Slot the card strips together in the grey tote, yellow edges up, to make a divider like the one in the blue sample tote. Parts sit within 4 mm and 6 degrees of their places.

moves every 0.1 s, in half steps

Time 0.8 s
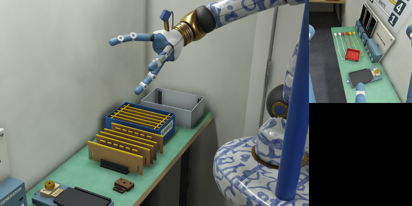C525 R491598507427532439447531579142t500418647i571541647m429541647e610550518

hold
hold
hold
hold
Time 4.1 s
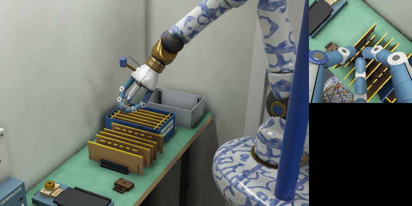C525 R482653560444580479515535592007t500485645i508505644m492505644e575553546

R503540538509512481500t500499501i501500501m499500501
R505538537512512478500t500504499i494497497m506497497
R506540535513512477500t500500501i503503502m497503502
R506540535513514474500
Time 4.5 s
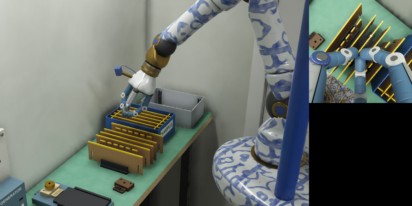C525 R483662569456589489528525593002t500488645i507503644m493503644e568555547

R506538535513514471500t500497502i506504503m494504503
R507536531515514468500
R507532528517514469500
R505522521514512475500
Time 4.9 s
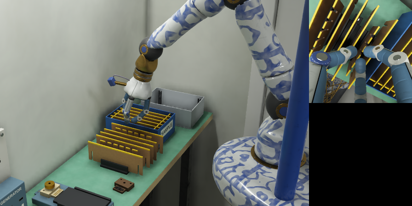C525 R485670576476597503541508591013t500485647i512507647m488507647e557559544

R505514515510508483500
R503508508505504491500
R501504501501502496500
hold
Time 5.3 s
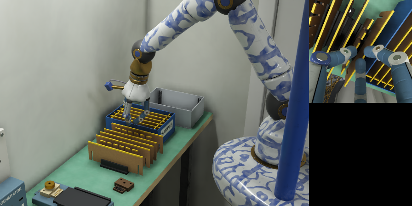C525 R486673578485599508545500589013t500485647i513507647m487507647e553562542

hold
R503520497
R506542497
R504544498
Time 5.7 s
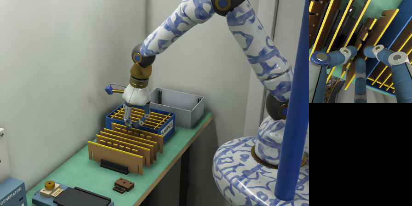C525 R487677578485599508545500589013t500485647i513507647m487507647e551563543

R501534499t500503500i497498500m503498500
R500520500t500505500i496497500m504497500
R500510500t500505500i495497500m505497500
Rt500505500i495497500m505497500
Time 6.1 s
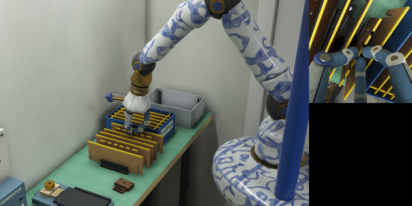C525 R487682578485599508545500589006t500489647i510506647m490506647e548565544

Rt500500499i499500500m505497500
Rt500502499i498498499m502498499
Rt500506497i493495496m505496496
R500496500t500511495i488492493m509494493
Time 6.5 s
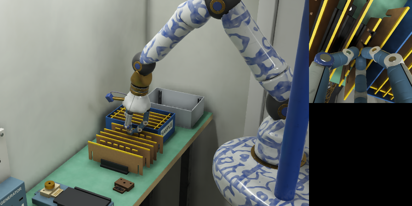C525 R487682578485599508545500589003t500489647i508505647m493505647e548565544

R500474500t500513494i486491491m512492491
R500448500
R503422500t500510495i490492493m510493494
R504404501500502500500t500508496i492493494m507494495
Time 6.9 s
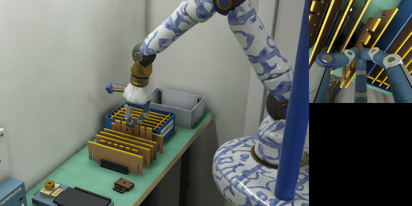C525 R487672578484598508545500589000t500491647i506505646m494504646e554561542

R515406511501510501500m508493495
R527420524503518500500t500510495i490492493m510492494
R538452535503528500500t500511494i489491492m511492492
R549482542504534501500i488490492m511491492
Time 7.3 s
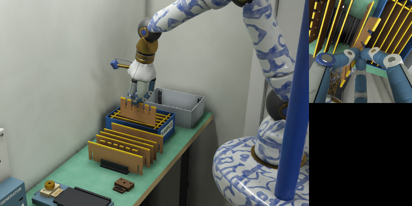C525 R492656583485598511556499583000t500491647i506505646m494504646e564556539

R553496546504538501500t500510495i490491493m509492493
R555498547506538500500t500508496i493493494m507494495
R555498547506538500500i493493495
R556498545507536501500
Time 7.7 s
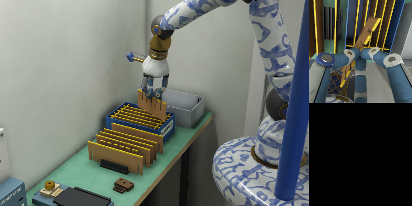C525 R504655593488598519577497563001t500490647i507504646m494504646e569554539

R556498545507536501500i493492495
R555498547504536501500t500510495i491491494m508493495
R552498547504538501500t500509496i493492495m506493496
R553496546506538500500
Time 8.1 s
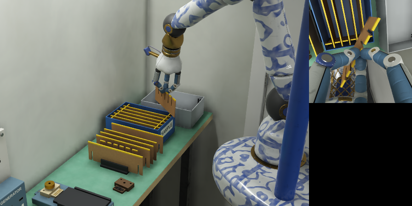C525 R516654603493597525592497540001t500490647i507504646m494504646e572553539

R553496546506536500500t500509495i492492494m507493495
R555496547507536501500i493492495
R555498547507538501500
R555498547504538501500
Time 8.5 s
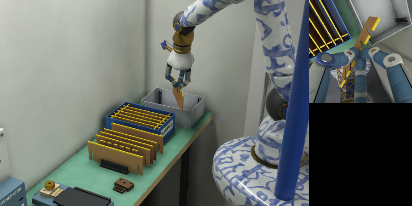C525 R528654613499595530599497513001t500490647i507504646m494504646e573552540

R552498547504536501500
R552496547506536500500
R555496547506538500500m506493496
R555498547507538501500
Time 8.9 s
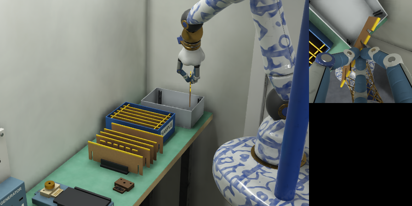C525 R540653624507594532599498484001t500490647i507504646m494504646e571553542

R553498546507536501500
R549498542504532501500
R536498532504526501500
R525498523503518500500
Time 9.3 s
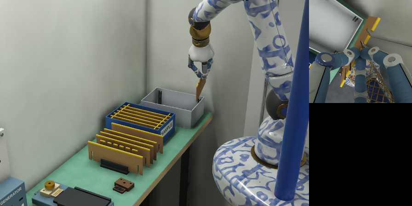C525 R550653633514593533592500461001t500490647i507504646m494504646e568555545

R512498511
hold
hold
hold
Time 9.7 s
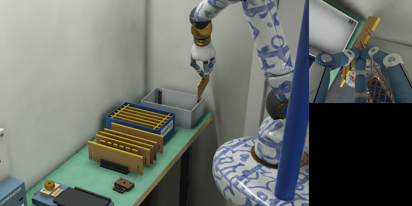C525 R552652634515593533591500458001t500490647i507504646m494504646e567555546

R486516504496502502500
R471532508489506503500t500511495i494492495m505493496
R464542510485506505500
R468542509486504506500
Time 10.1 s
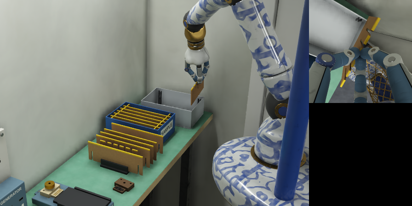C525 R546660635514596525589498455001t500490647i507504646m494504646e561559551

R479536505490502505500
R490530502t500511494i492490494m507492495
R497524497t500509495i494492495m505493496
R500522497499500501500
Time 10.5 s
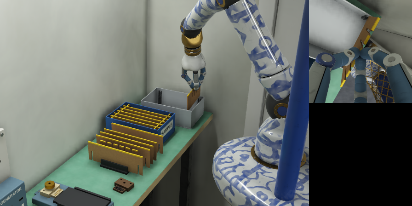C525 R544666635513597521589498454001t500490647i507504646m494504646e557562556

R500524503494500503500
R503530508490500505500t500511494
R505538507489500506500
R503540506492500506500
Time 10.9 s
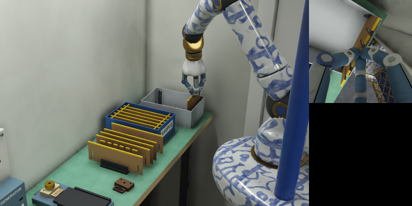C525 R544673636510598515589498454001t500490647i507504646m494504646e556565561

R501542501t500510495m504493496
R500538500t500507496i496494496m503495497
R500526500t500502499i499498499m501498499
R500510500t500499500i501500500m499500500
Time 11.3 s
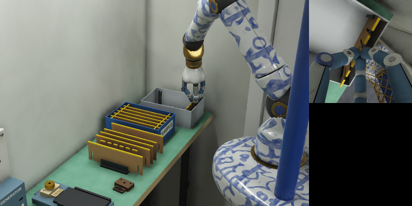C525 R545680637509599514589498454002t500489647i507504646m494504646e554569565

R500502500t500499500i501501500m499501500
R500500500t500499500i502501500m498501500
Rt500498500i502501500m497501500
Rt500496499i504502500m496502500
hold
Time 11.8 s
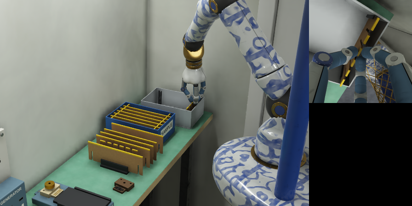C525 R545680637509599514589498454008t500486647i510506646m491506646e554569565

Rt500499500m497502500
Ri502501500
Rm498501500
R500486500t500498500i503502500m496502500
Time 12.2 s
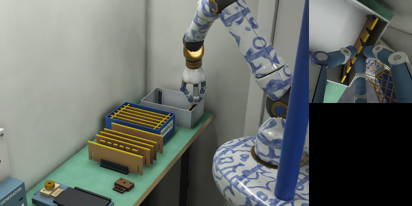C525 R545680637509599514589498454013t500485647i512507646m488507646e554569565

R498462496500498500500
R485454481500490500500
R465466458500478500500
R450482442500468500500t500502499i499499499m501499499
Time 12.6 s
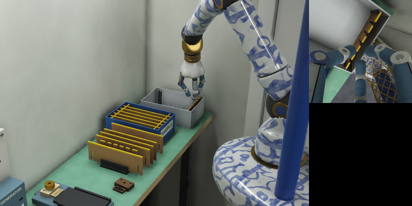C525 R541673632508599515592499462019t500483647i515509646m485509646e557564559

R446494437500464500500t500506497i494496497m506496497
R445500436499464499500t500501500i500499500m500499500
R446502435499464499500t500503499i496498499m504498499
R445500436499462501500t500506497i492496496m507496496
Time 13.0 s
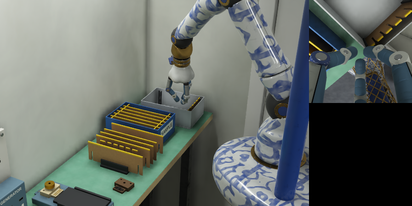C525 R530672620504599516599498485012t500486646i512507645m487507645e558561552

R446502435499462501500t500509496i488494494m511494494
R445502436499464501500t500497502i503501502m497502502
R446502435499464501500t500498501i501500501m499501501
R445500436500464500500t500494503i506504504m495503504
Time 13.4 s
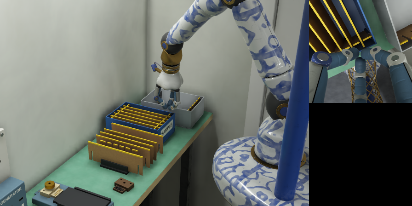C525 R517673604499599517599499516006t500488645i509505644m490505644e559559546

R445500436500464500500
R445502436499464501500m497502502
R447502436499464501500
R446500435499464501500i501500500
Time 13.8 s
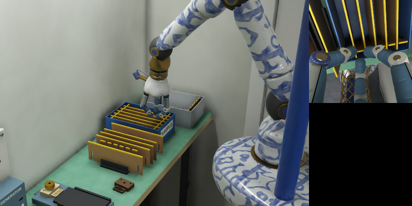C525 R505673590494599516591499542013t500485646i512508647m488507646e558559542

R443500435499462501500
R445502436499462501500
R446502437500464500500
R446502437500464500500
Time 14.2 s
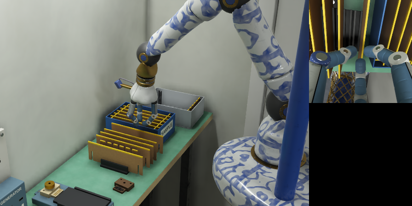C525 R492673576490599513575499566014t500485647i513507647m487507646e555560539

R446502435499464501500
R446500437499464501500
R448500439499464501500
R455502448499470501500
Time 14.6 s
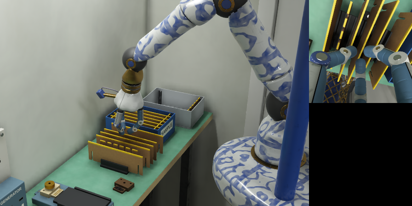C525 R480674562487599510555499584014t500485647i513507647m487507646e550562537

R469500463499480501500
R483500480499488501500
R494500492
hold
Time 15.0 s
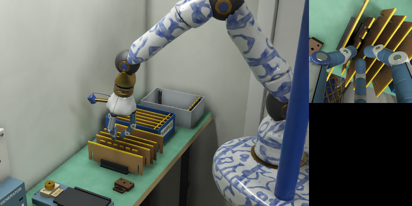C525 R476674557485599508546500589014t500485647i513507647m487507646e549564536

hold
R501518501501500501500
R503538500
R501540499
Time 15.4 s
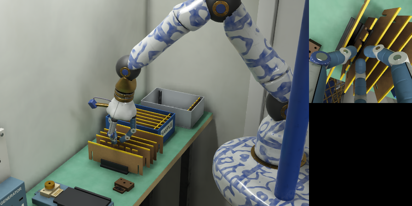C525 R476679557485599508546500589014t500485647i513507647m487507646e547565536

R501530499t500503500i498499500m502499500
R501518501t500505500i496498500m504498500
R500510500t500505500
Rt500505500i495497500m504497500
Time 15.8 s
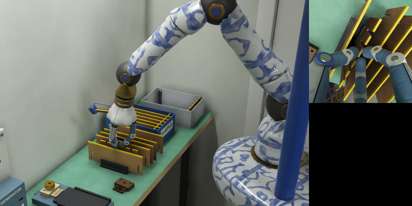C525 R476683557485598508546500589007t500489647i510506647m490506647e544567536

Rt500500499i498498500m504497500
Rt500499500i500500499m504497500
Ri501500499m505497499
R501496501t500505498i495497498m503498498
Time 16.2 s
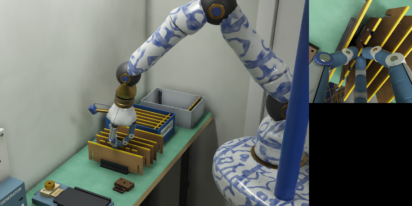C525 R476683557485598508546500589005t500488647i509506646m493504647e544567536

R501474501t500510496i490494495m507495495
R500446500t500514494i485491492m511493492
R500420500t500512494m511492492
R502404504t500510495i490492494m509493493
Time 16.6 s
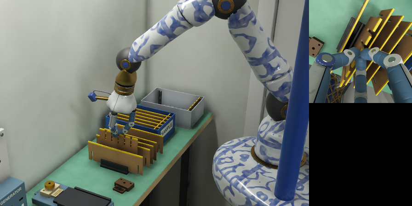C525 R476669557484598508546500589000t500491647i506505646m494504646e550563535

R507406520500508500500t500508495i492493494m508493494
R512422540500518500500t500510495i491492494m509493494
R519454563501528499500t500511494i489491492m511492492
R522482577503534500500m511492492
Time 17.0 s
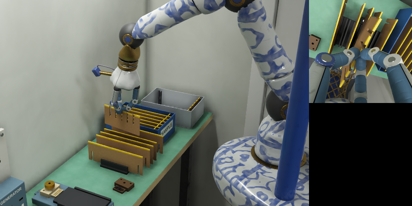C525 R479656567486598511559499581000t500490646i506504646m494504646e557558536

R525498582503538500500t500510495i491492494m509493494
R527500584503538500500t500508496i493493495m507494495
R524500584503538500500
R524500584504538501500
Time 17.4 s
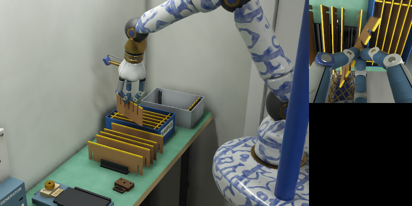C525 R485655586489598516579498561001t500490647i506504646m494504646e556559539

R525498582504536501500m506494495
R527498584504536501500
R524500584503538500500
R524498584503538500500e486514530
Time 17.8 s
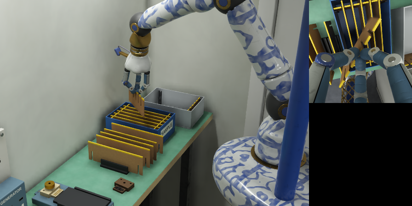C525 R490655604494598521593498536001t500490647i506504646m494504646e553562544

R525498582503536500500
R527498584504538501500
R525500582504538501500
R524500584504536501500
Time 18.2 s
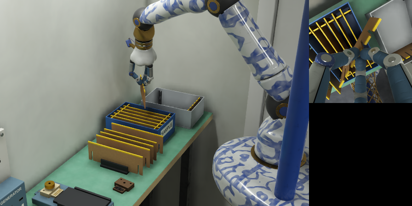C525 R496655622500597524600498509001t500490647i506504646m494504646e550566551

R525498585503536500500
R524498584501538501500t500509495i494492495m506493496
R525498582504538501500
R527498584504536501500
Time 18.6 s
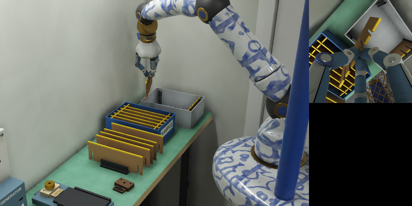C525 R502655640506597524598498480001t500490647i506504646m494504646e545573560

R524500581504536501500
R522500577504534501500
R517500559501526501500t500511494i492491494
R512498540501516501500m507492495
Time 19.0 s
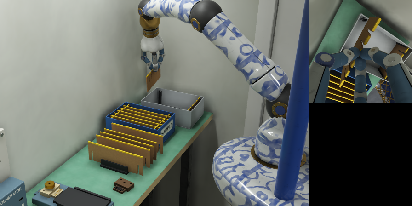C525 R506655655511597523591499459001t500490646i506504646m494504646e542583571

R507498520503508500500t500512494i491490493m508492494
Rt500511494
R499500499t500511495
Rm507492495
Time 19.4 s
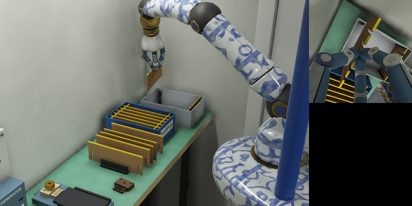C525 R507654656512596524590500457000t500490647i506503646m494503646e542584573

R500504500
R497518494499502501500
R495534490497502503500
R495540490497502503500
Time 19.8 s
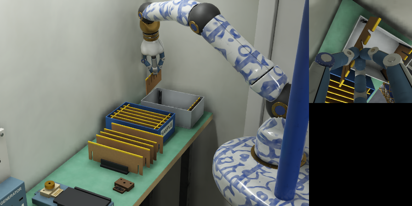C525 R506660655511597523590500456000t500489647i506503646m494503646e541585572

R497538492499502501500
R498532493
R498524496
R500520497497500500500
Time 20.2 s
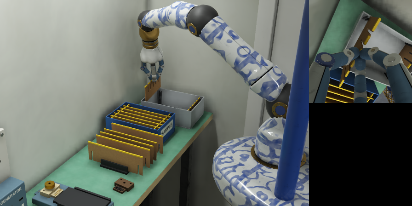C525 R505666654511597522589500455000t500489647i506503646m494503646e540586572

R500522500496500502500i492490494
R502524504493500505500
R505528507490500505500
R505534507490500505500
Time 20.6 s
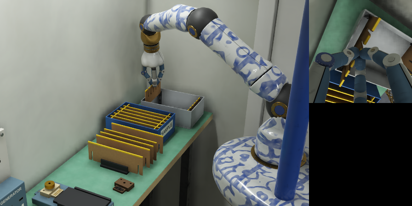C525 R506672655509598516589500455000t500489647i506503646m494503646e540589576

R503538506493500505500
R500538503
R501534501t500509495i494493495m504494496
R500522500t500503499i498497499m502498499
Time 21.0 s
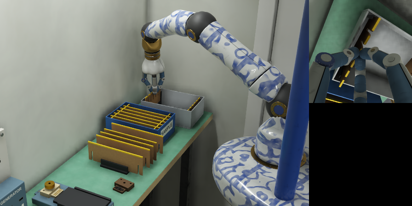C525 R506680655507599514589500455001t500489647i506503646m494503646e540593579

R500510500t500499500i501500500m499500500
Rt500499500i501501500m499501500
Rt500498500i502501500m498501500
Ri502501500m498501500
Rt500496500i504502500m496502500
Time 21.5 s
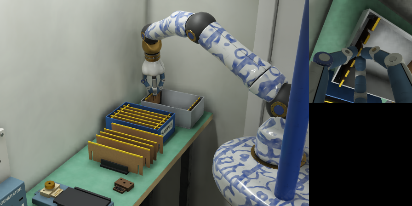C525 R506681655507599514589500455005t500486648i508505646m492505646e540593579

hold
Ri502501500
Rt500498500
hold
hold
